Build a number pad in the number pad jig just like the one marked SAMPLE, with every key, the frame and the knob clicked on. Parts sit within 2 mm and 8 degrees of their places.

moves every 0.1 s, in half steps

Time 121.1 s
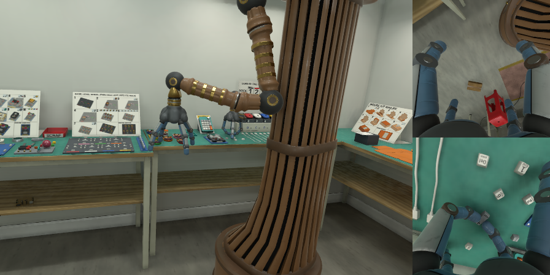C515 R556624759501600500400501507009t500486663i646500658m500515663r355500659e627540685 L468593561500600500578500562196t500610679i610500679m500390679r390500679e571536552

Rt500501499m500499499
Rt500502497i498500502m500495496r500500499
R501502499t500503496i494500505m500495495r504500503
Ri493500506m500494496r506500505
Rt500504498i493500506r504500503
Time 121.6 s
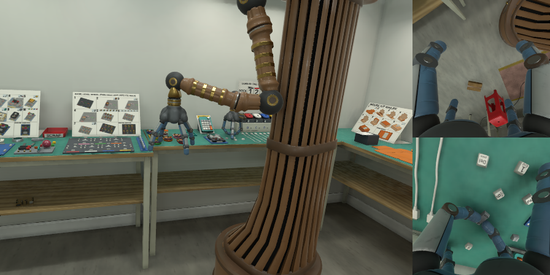C515 R556624759501600500400501507009t500486663i641500662m500515663r362500665e627540685 L468593561500600500578500562196t500610679i610500679m500390679r390500679e571537552

Ri493500506r501500501
hold
Ri498500502r499500499
hold
hold
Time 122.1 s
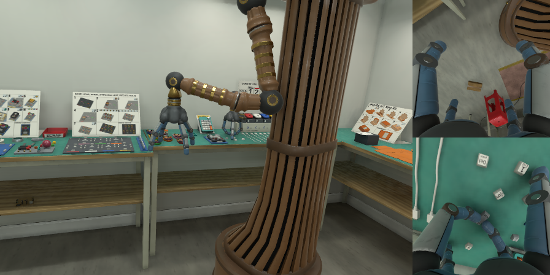C515 R556624759501600500400501507009t500486663i635500667m500515664r365500667e627540685 L468593561500600500578500562196t500610679i610500679m500390679r390500679e571536552

R501490499r502500501
R500478497i501500499r504500502
R492462483501498501500
R481452463501492501500r505500503
R465456436500480500500r505500503
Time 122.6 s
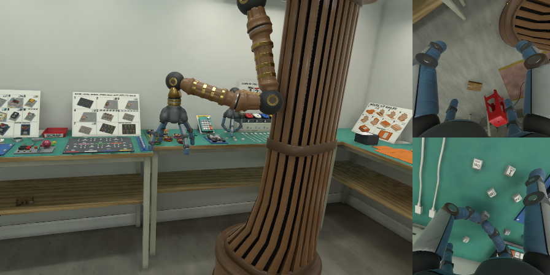C515 R553617755500600501400500504009t500486664i631500670m500515664r370500669e628541681 L468593561500600500578500562196t500610679i610500679m500390679r390500679e571536552

R452466416499470499500
R445482406500464500500
R443496405500462500500
R449504410500468500500
R454506422499478501500
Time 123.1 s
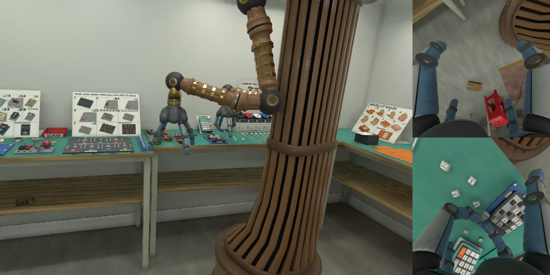C515 R540613733500600501403501476009t500486664i631500670m500515664r373500671e626542674 L468593561500600500578500562196t500610679i610500679m500390679r390500679e571537552

R465512439499488501500
R478512460
R492506480
R499502493
hold
